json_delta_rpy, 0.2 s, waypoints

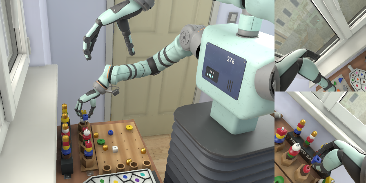R 467 -295 132, 14 14 -98, 99 2 14, 17, tips 12 24 104, 20 54 105, 5 53 105. L 482 83 530, 0 0 -100, -100 0 0, 81, tips 13 10 103, 18 -89 104, 3 -90 105. Base. Camera 637 590 705, -36 -82 -45, -93 37 8

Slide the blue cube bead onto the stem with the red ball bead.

{"right": {"position": {"x": -0.6, "y": 0.5, "z": -10.7}, "rotation": {"roll": 0.0, "pitch": 0.1, "yaw": 0.0}, "grip": 0.02, "thumb": {"thumb_x": -0.1, "thumb_y": 6.7, "thumb_z": -1.2}, "index": {"index_x": -0.3, "index_y": -2.5, "index_z": 0.1}, "middle": {"middle_x": -0.1, "middle_y": -3.9, "middle_z": -1.3}}, "base": {"forward": -0.1, "left": 0.0, "turn_left": 0.0}}
